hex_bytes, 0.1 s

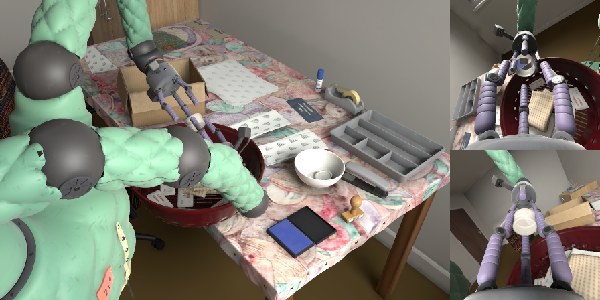R -61 623 899, -55 -34 77, 82 -1 58, 42. L -90 606 936, 56 35 -76, -81 2 -59, 60. Camera 886, 1 61 79, 100 -1 0

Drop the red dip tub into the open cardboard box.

800800800800800800AED80080080080080080068D
